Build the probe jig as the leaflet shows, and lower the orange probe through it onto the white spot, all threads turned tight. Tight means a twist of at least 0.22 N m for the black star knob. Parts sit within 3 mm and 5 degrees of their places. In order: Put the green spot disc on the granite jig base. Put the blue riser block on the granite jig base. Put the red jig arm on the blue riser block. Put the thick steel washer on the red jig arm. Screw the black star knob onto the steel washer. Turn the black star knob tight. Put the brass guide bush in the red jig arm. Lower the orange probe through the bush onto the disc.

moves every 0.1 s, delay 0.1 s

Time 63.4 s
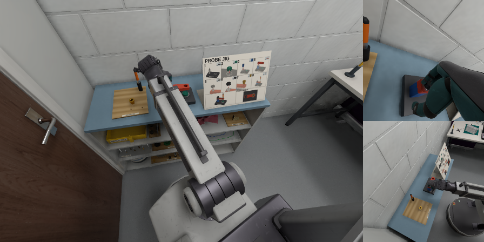C554 R473637414500600499539501592027t515513622i517574623m506536587r492531578l482532570e477593366

R518500509i497513499
R522500503i497512499
R519500494i496504499
R515500489i498500500
R508500485i499496500
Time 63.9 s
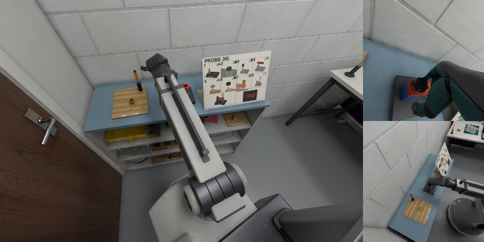C554 R481637414500600499539501592035t515513622i514589622m506536587r492531578l482532570e483593367

R501500484i500495501
R494500484i501494501
R488501487i501492501
R483501492i503489501
R479501499i503490501
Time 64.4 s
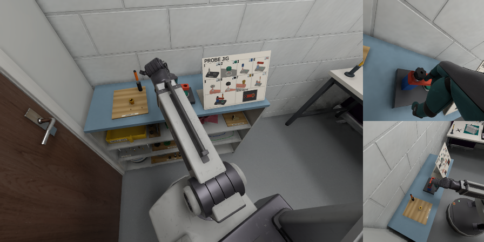C554 R480637406500600500540500592033t515513622i513586622m506536587r492531578l482532570e483594359

R479502508
R484501515
R493500517i500504500
R500500518i500506500
R507500518i500509500
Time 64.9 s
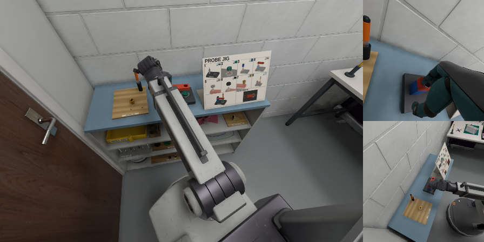C554 R473637411500600499539501592026t515513622i516573623m506536587r492531578l482532570e476593363

R513500517i499512500
R520501514i498513499
R524501512i498512499
R516500508i497505499
Ri499498500
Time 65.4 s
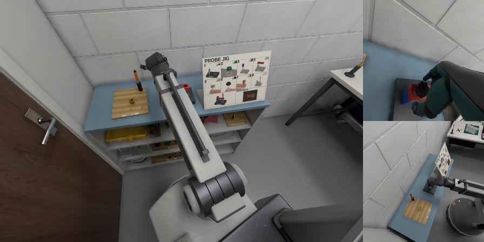C554 R480637419500600499539501592033t515513622i516587623m506536587r492531578l482532570e482593370

Ri499495501
hold
R501500499
R506501489i500499500
R509502479
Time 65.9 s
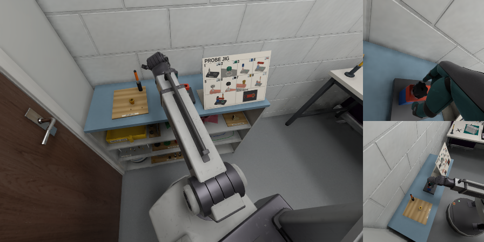C554 R482637417500600500539500592031t515513622i515583623m506536587r492531578l482532570e484594368

R504502477
R497501479
R491500483i500496500
R487500487i501495501
R483501493i502495501
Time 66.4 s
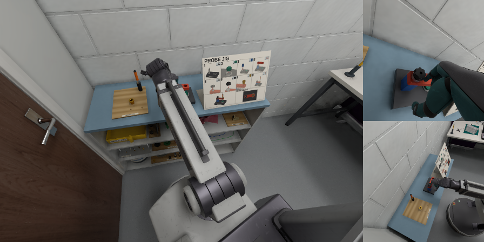C554 R480638406500600500540500592032t515513622i513584623m506536587r492531578l482532570e483594358

R480501499
R481500507i502499500
R485500513i501500500
R493501517i500502500
R500501518
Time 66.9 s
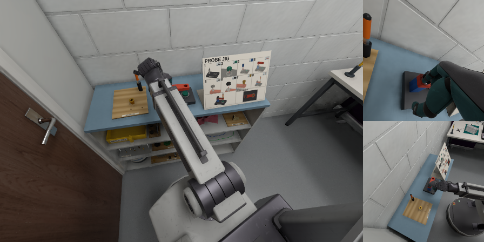C554 R472638410500600499539500592028t515513622i516577623m506536587r492531578l482532570e476594362

R507500518i499507500
R513500516i498510499
R518500510i497513499
R522500502i496514499
R522500494i494508498
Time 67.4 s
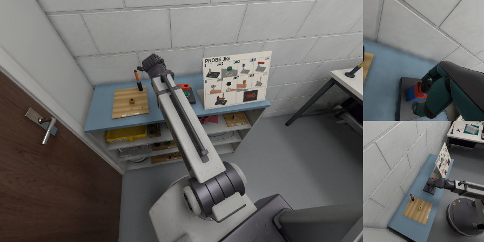C554 R477638416500600499538501592033t515513622i518586623m506536587r492531578l482532570e480594367

R516500488i496500499
R508500484i497496500
R502500483i499495501
R495500484i500494501
R489500487i501492501
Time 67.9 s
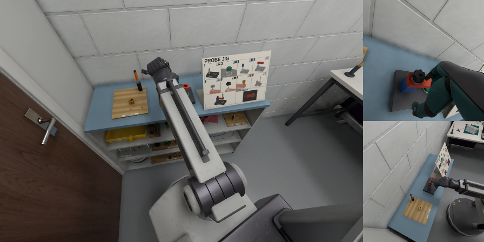C554 R482638409500600500539500592035t515513622i512590622m506536587r492531578l482532570e484594361

R484501492i502491501
R480501499i502491501
R480501508i502494501
R485501514
R493500517i501501500
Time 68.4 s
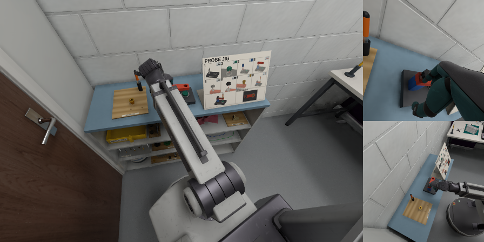C554 R473638408500600500539500592029t515513622i515578623m506536587r492531578l482532570e477594360

R499500518i500504500
R506500518i500508500
R513501515i499511500
R518501509i498513499
R522500502i498515499
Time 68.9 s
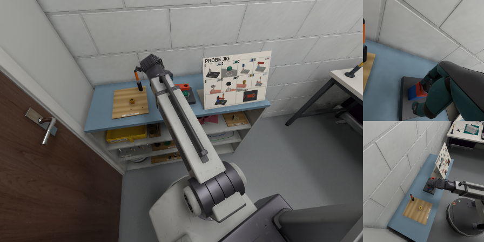C554 R475638415499600500538501592028t515513622i519576624m506536587r492531578l482532570e478594367

R523500494i496510498
R517500488i496501499
R509500484i496496500
R502500483i497494500
R494500484i499492501
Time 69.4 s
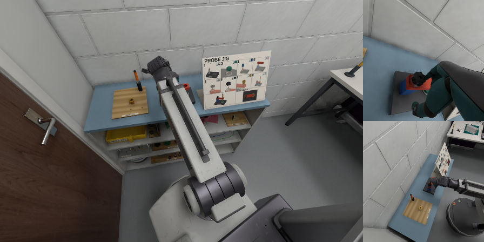C554 R482638409500600500539500592035t515513622i513591621m506536587r492531578l482532570e484594361

R489501487i500491501
R484501493i501491501
R480501499i502491501
R476501506i502494501
R477501511i501499501
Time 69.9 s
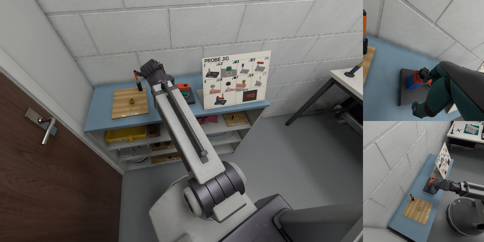C554 R474639408500600500540500592030t515513622i514580623m506536587r492531578l482532570e478596359

R486500518i500502500
R495500525i500503500
R507500526
R517501522
R525501513
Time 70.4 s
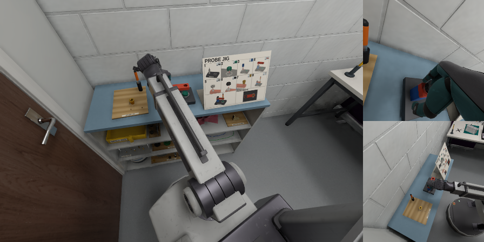C554 R472638416500600499539501592031t515513622i515582623m506536587r492531578l482532570e475594367

R526500505
R517500500
R506500500
hold
hold
R506501493
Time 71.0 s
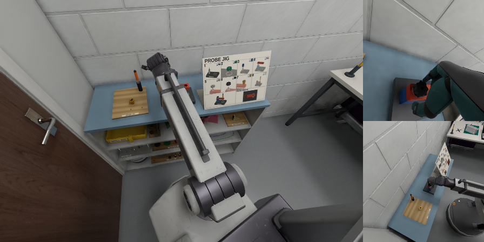C554 R481638418500600500539501592031t515513622i515582623m506536587r492531578l482532570e483594369

R511502485
R506502480
R498501481
R491500483
R487500486
